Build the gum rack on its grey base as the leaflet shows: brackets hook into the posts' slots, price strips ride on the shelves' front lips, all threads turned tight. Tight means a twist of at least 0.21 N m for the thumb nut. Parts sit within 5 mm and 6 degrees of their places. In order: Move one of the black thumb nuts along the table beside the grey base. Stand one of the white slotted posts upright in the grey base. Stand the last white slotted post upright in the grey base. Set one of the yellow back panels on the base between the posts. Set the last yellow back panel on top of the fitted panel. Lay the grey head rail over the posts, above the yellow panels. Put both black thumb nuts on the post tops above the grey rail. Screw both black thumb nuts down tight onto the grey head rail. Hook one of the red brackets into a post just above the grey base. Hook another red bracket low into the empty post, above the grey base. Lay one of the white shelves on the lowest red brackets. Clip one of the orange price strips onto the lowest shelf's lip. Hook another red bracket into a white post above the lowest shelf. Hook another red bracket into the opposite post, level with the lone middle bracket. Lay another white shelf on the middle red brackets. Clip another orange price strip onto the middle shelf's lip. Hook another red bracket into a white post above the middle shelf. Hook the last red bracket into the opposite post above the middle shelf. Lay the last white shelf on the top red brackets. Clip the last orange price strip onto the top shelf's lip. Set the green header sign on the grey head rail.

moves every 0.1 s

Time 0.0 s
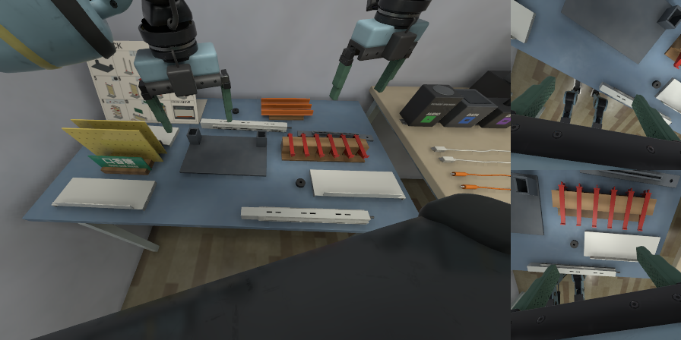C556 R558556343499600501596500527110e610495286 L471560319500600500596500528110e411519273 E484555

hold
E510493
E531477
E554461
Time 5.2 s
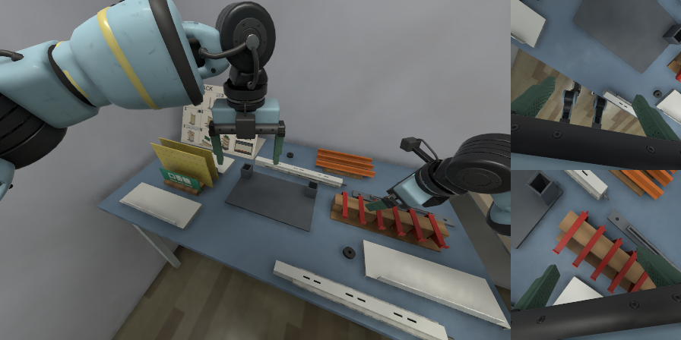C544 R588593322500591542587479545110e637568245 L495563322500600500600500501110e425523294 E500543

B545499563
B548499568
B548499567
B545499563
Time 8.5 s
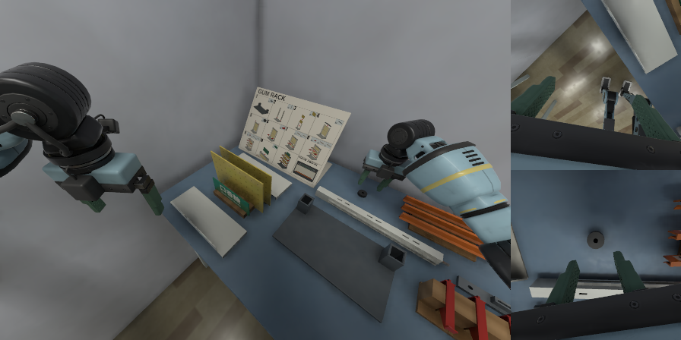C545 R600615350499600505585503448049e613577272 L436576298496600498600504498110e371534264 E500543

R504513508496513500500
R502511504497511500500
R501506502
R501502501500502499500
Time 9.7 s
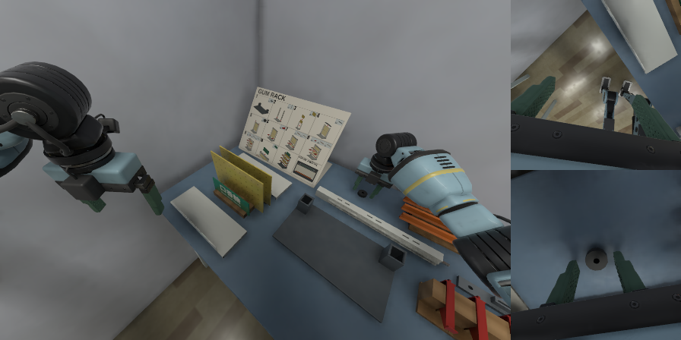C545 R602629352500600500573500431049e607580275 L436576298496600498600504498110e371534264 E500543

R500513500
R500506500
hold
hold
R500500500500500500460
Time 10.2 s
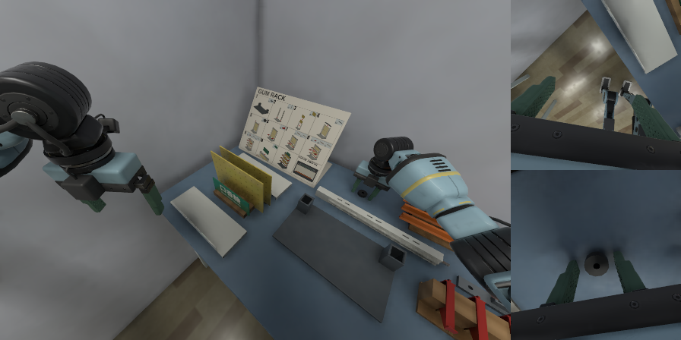C545 R602631352500600501572501431049e606581275 L436576298496600498600504498110e371534264 E500543

R500500500500500500460
R500500500500500500460
R500500500500500500470
R500498500
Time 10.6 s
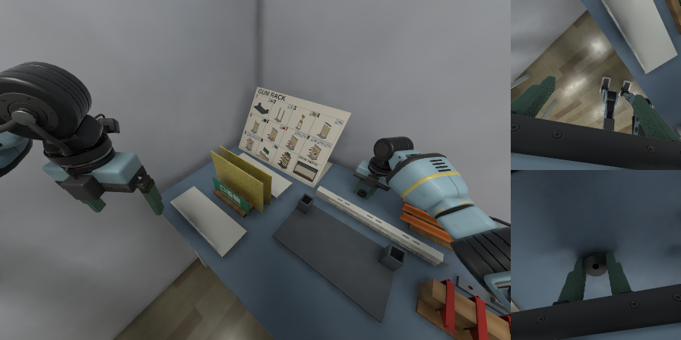C545 R602631352500600501572501431029e606581275 L436576298496600498600504498110e371534264 E500543

R500490500
R500481499
R498477493
R494478486e515498491
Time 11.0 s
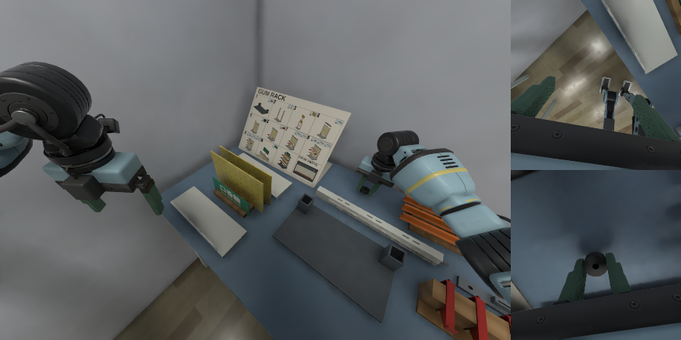C545 R601624351500600501572501431029e608579274 L436576298496600498600504498110e371534264 E500543

R491486481500499500500
R490494481
R493498488
hold
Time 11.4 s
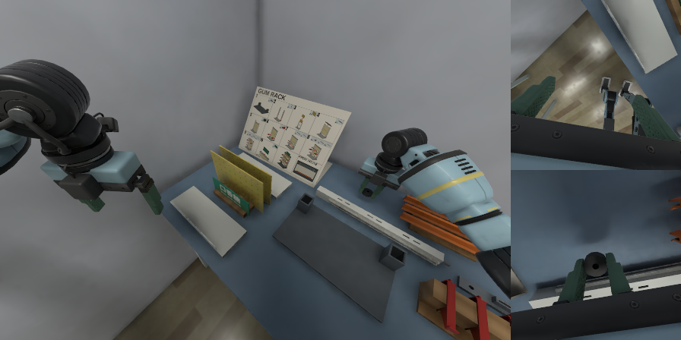C545 R598620344500600501573501432029e614580269 L436575298496600498600504498110e371534264 E500543

hold
hold
L500499500
R500496500e498499500 L500496500e501502501
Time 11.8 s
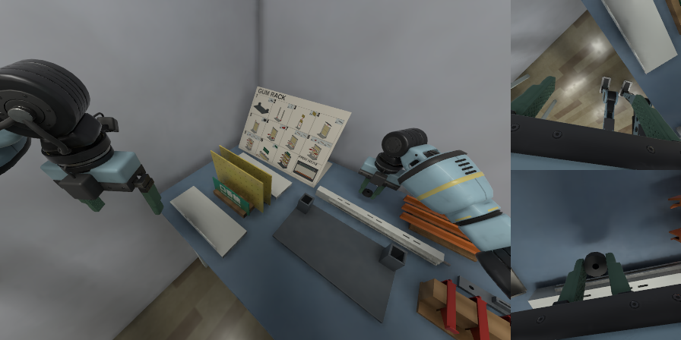C545 R598620344500600501573501432029e613581270 L436575298496600498600504498110e371534264 E500543

R500490501e495495500 L500490500e501503503
R500483501e494489500 L500484500e502500503
R499478500501500500500e494485500 L500479500e503495503
R499473500e494482500 L500474500501500500500e504491503
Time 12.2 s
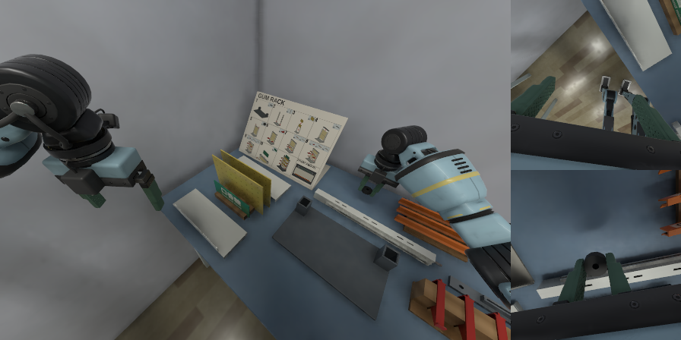C545 R598618346500600502573501432029e611584272 L436574300496600499600504498110e372541267 E500543

R500473501e494480501 L500473500e504488502
R501477501e494480501 L500477500e503487501
R500479500e495481500 L500479500e503486500
R500479500e496480499 L500480500e503485499
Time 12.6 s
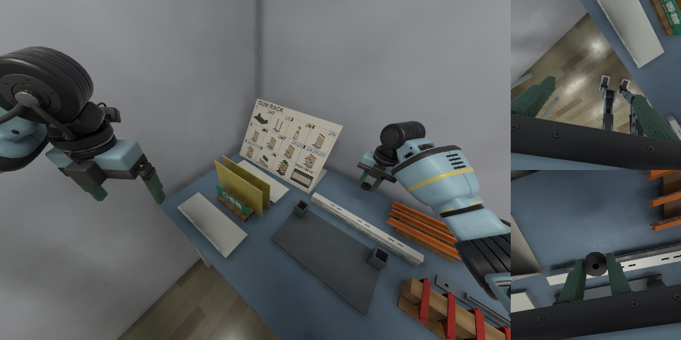C545 R598617349500600502573501432029e609583274 L436573303496600499600504498110e373543270 E500543

R500479500501500500500e495480499 L500480500501500500500e503485499
R500478501e494478498 L500478500e503483498
R500477501e494476499 L500478500e503481497
R500480500e494476498 L500481500e503482496
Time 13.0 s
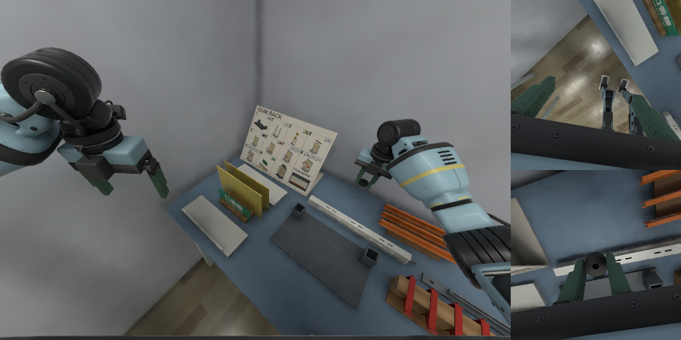C545 R598617354500600503573502432029e607584278 L436574307496600500600504498110e374546273 E500543

R500480500e493476498 L500480500e503482496
R500478500e492475498 L500479499e504481495
R500481499e491475497 L500481499e504482494
R500482500e490474497 L500482500e504482493
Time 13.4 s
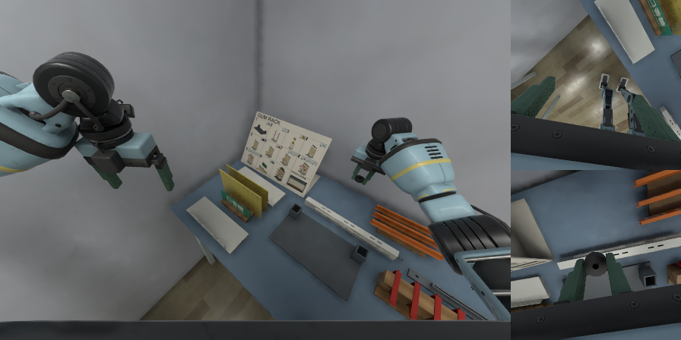C545 R598620361500600503573502432029e603585285 L436576315496600500600504498110e376551279 E500543

R500485499e488474497 L500484501e505483493
R500491499499500500500e485474496 L500489501499500500500e505485491
R500499498e486482498 Le505492494
R500505498499500499500e492495499 L500503500499500500500
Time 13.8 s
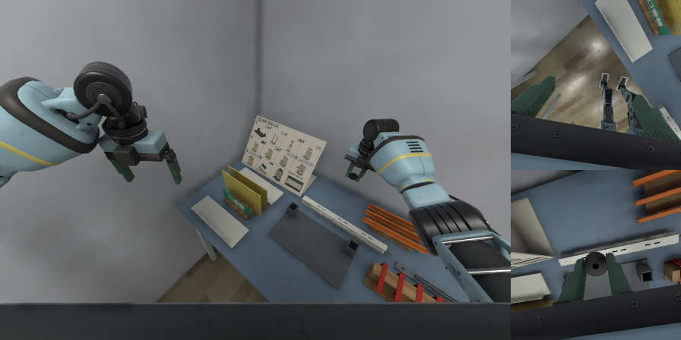C544 R598626369499600501573501432029e597583293 L436582324496600499600504498110e378553284 E500543

Re498504500
R500498501500500500500 L501499500500500500500
hold
hold
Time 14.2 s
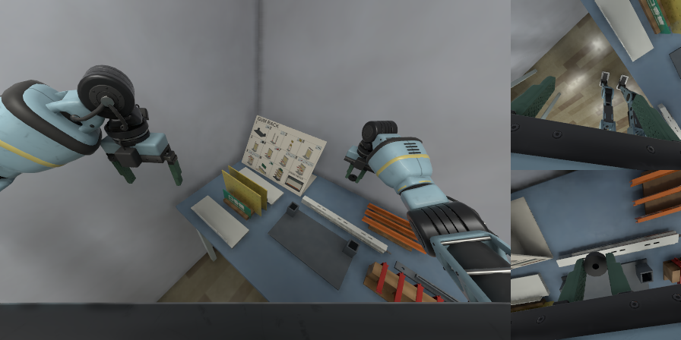C545 R598627369500600501573501432029e597584292 L436582323496600498600504498110e378554284 E500543

R489506490501499501500
R477514479503499501500
R470522472503498501500 L500499500
R467524469503498502500
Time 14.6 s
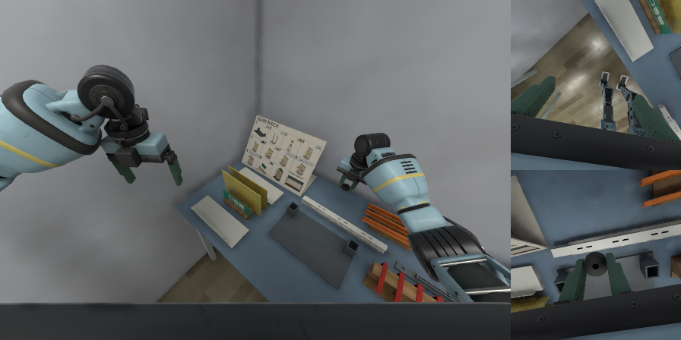C545 R588634360499600505575504433029e599594284 L436582323496600498600504498110e378554284 E500543

R465526468503498502500
R464526467503498502500
R465525467502498502500
R465525466502498502500
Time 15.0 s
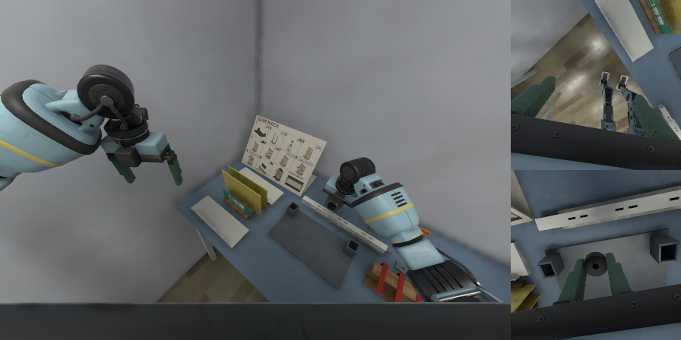C545 R573645345496600509576509436029e598608271 L436582323496600498600504498110e378554284 E500543

R465524465
R465523464
R466521464
R466520463499499500500e493515478
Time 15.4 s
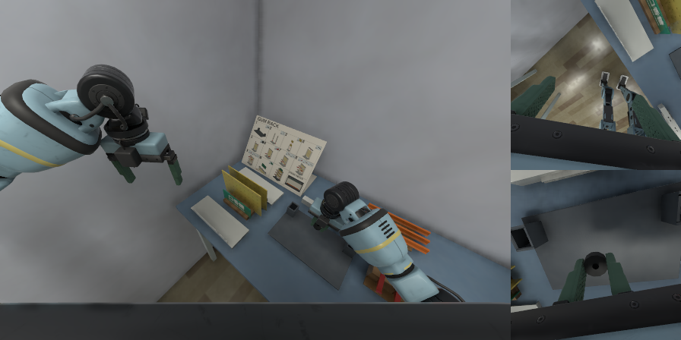C545 R558655329496599509577509436029e595617258 L436582323496600498600504498110e378554284 E500543

R465519462498500500500
R465518462498500499500
R464516461497500499500
R465515461497501499500
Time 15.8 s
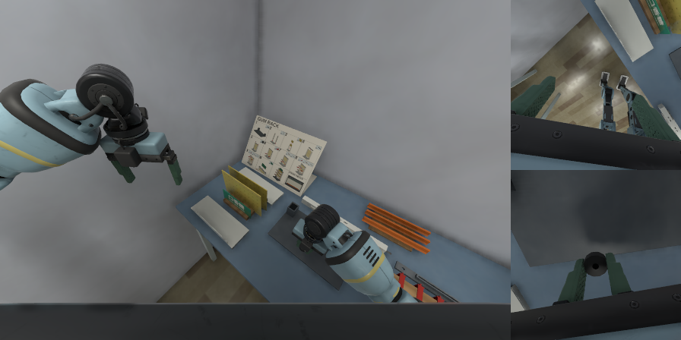C545 R542663312497600506577506436029e590623249 L436582323496600498600504498110e378554284 E500543

R466514461497501499500
R467514463496501498500
R473513471496501499500
R481513480497501499500
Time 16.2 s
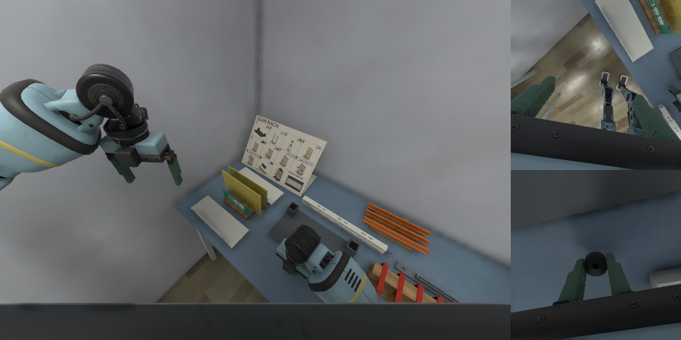C545 R530669298499600501576501434029e582628242 L436582323496600498600504498110e378554284 E500543

R491509490
R496504495
hold
hold
hold
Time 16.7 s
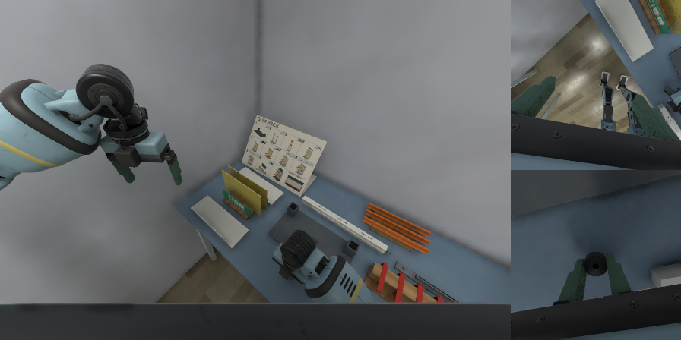C545 R528671296500600500575500434029e580628240 L436582323496600498600504498110e378554284 E500543

R501505501
R501511500
R501513499
R500512500
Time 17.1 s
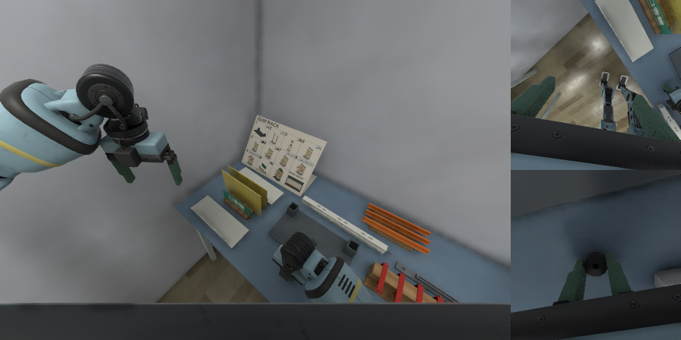C545 R528674296500600500575500434029e580628239 L436582323496600498600504498110e378554283 E500543

R500509500
R499506500
Re502499502
hold
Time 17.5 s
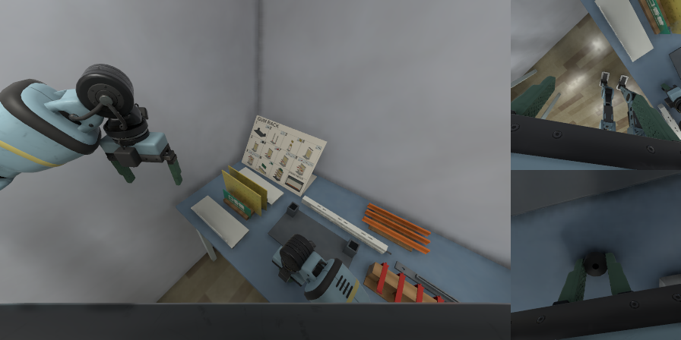C545 R528677296500600500575500434029e580628239 L436582323496600498600504498110e378554284 E500543

hold
hold
R500500500500500500521
hold
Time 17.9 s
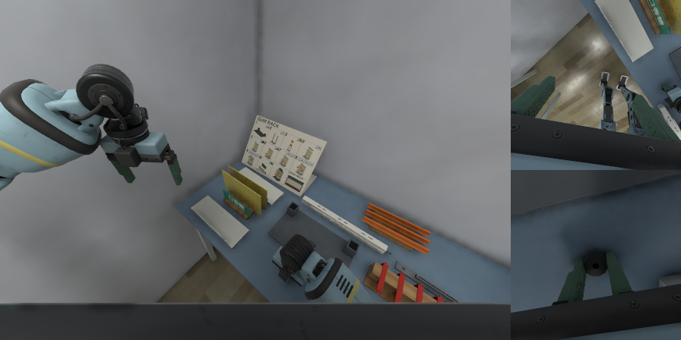C545 R528677296500600500575500434037e581628240 L436582323496600498600504498110e378554284 E500543

hold
hold
hold
hold
R500493500
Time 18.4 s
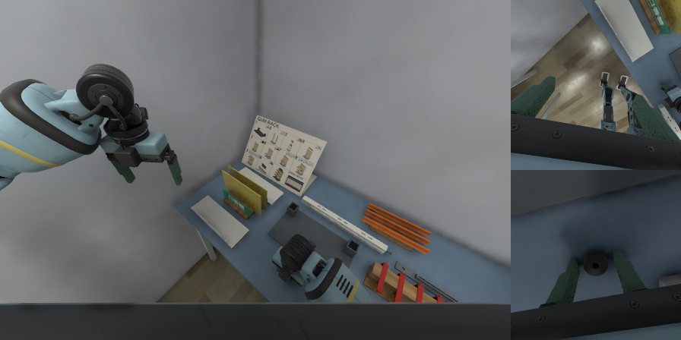C545 R528677296500600500575500434050e581628240 L436582323496600498600504498110e378554284 E500543

R500480500
R502473504501504501500
R506473509502511503500
R511477514503515505500
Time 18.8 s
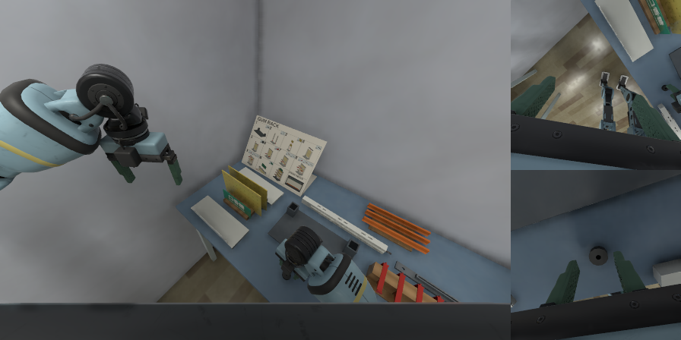C545 R530666299496600503568504427050e581628240 L436582323496600498600504498110e378554284 E500543

R515482519503516505500
R518486522503517505500
R520487524503517506500
R521489524503517506500
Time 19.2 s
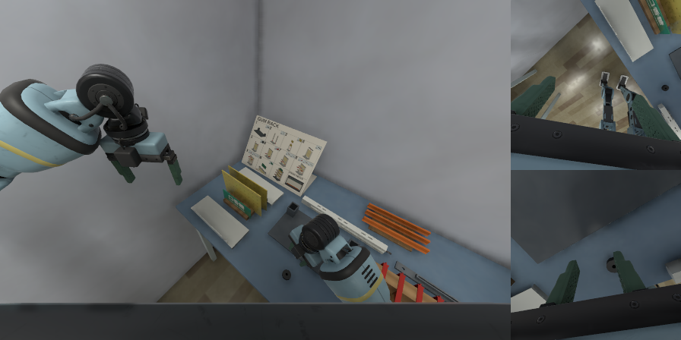C545 R538660308489599509547513413050e582628240 L436582323496600498600504498110e378554284 E500543

R521491524503517506500e505498503
R521493524502516507500
R522493524502516507500
R522494524502517507500
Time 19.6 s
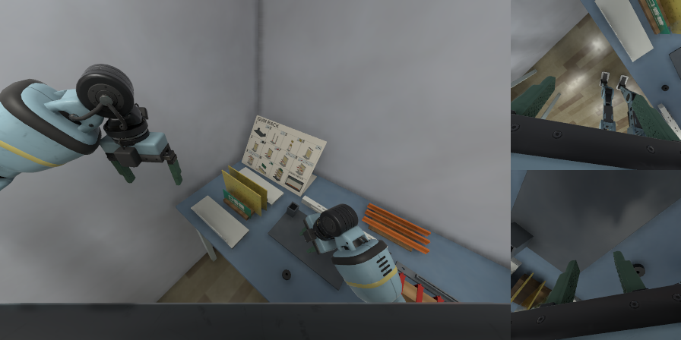C545 R547656319482597516522519404050e583627241 L436582323496600498600504498110e378554283 E500543

R523495524501517507500
R523495524501516508500
R523496524501516508500
R523497523501516508500
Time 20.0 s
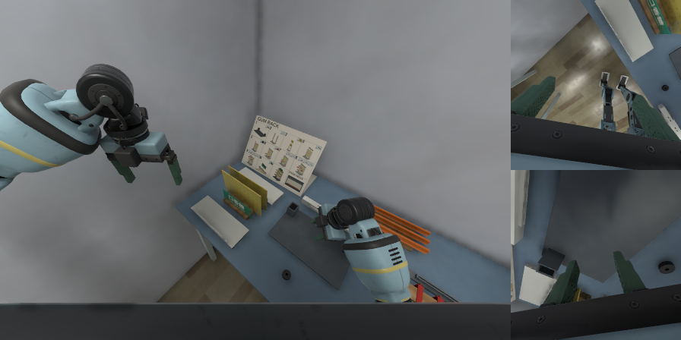C545 R557655329475594522495521402050e583627244 L436582323496600498600504498110e378554283 E500543

R524497523500516508500
R523498524500516508500
R523500524500515508500
R524501523500515509500
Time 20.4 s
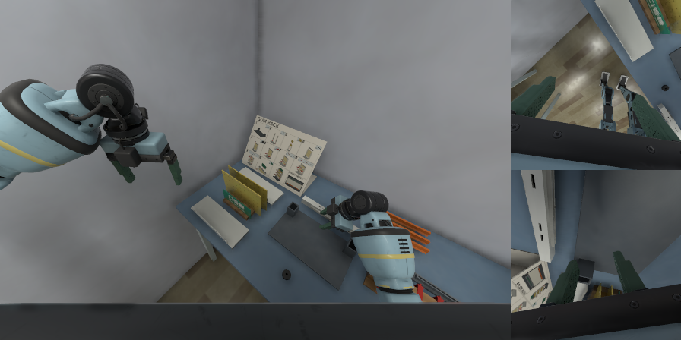C545 R567654339469591528470519406050e582626249 L436582323496600498600504498110e378554284 E500543

R525501523499516510500
R524502524499516510500
R523504523499515509500
R522507522498514509500
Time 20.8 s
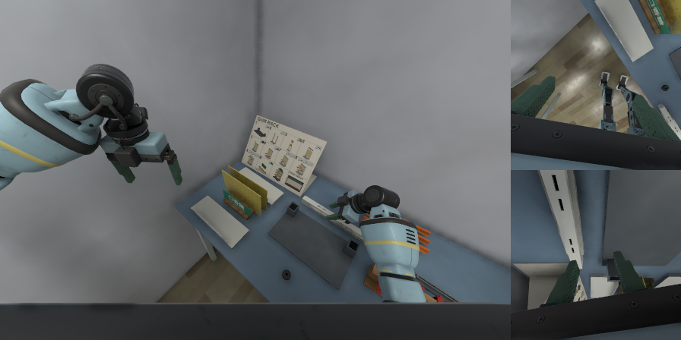C545 R578655349462586534447510416050e582623255 L436582323496600498600504498110e378554284 E500543

R522509522498514510500
R518511518498513509500
R512513512499510507500
R506510507500507505500
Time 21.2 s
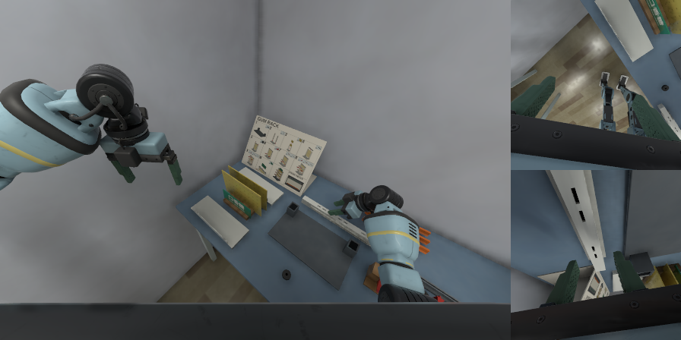C545 R584660356457582539433500426050e582620262 L436582323496600498600504498110e378554283 E500543

R502505503
R500501500
hold
hold
hold
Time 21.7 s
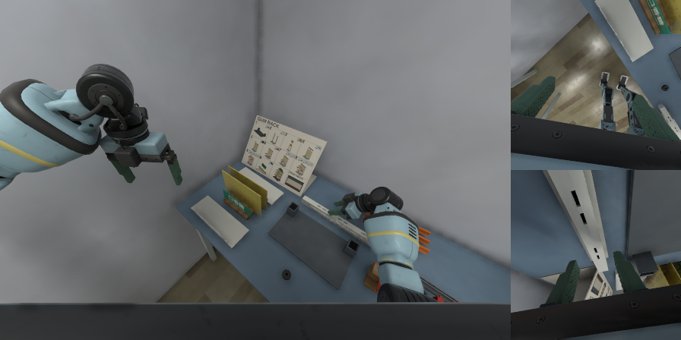C545 R585661357457581540432500427050e582620262 L436582323496600498600504498110e378554284 E500543

R500506500499500500506
R500512500
R500517501
R500520500
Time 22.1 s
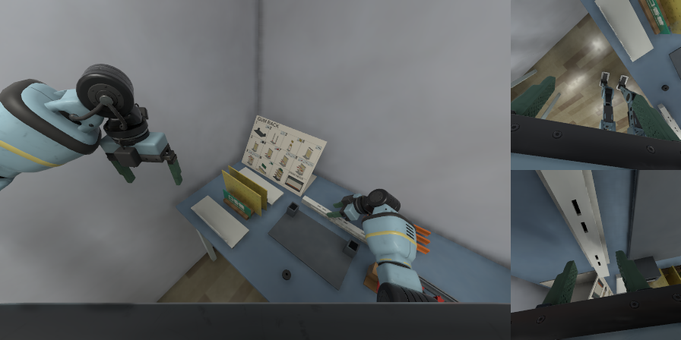C545 R585665357457582539432499427056e582620262 L436582323496600498600504498110e378554284 E500543

R500520500
R500518500
R500514500
R501510500
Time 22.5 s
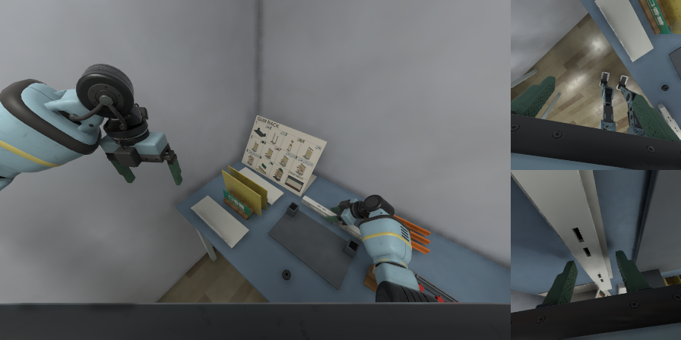C545 R584673357457582539432499427056e581620263 L436582323496600498600504498110e378554284 E500543

hold
R500501500
R500500500
hold
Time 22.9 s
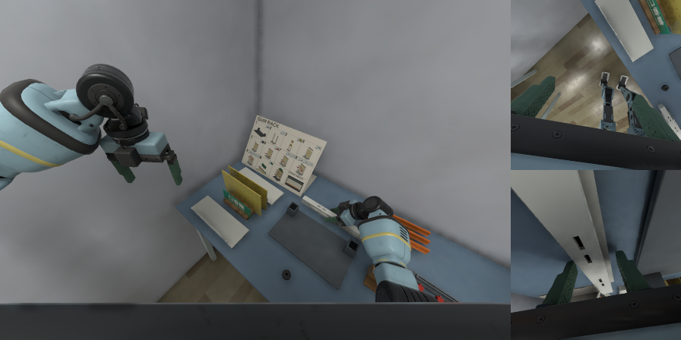C545 R585675357457582539432499427056e581620263 L436582323496600498600504498110e378554284 E500543

R500500500500500499460
R500500500501500500460
R500500500500500500460
R500501500500500500460
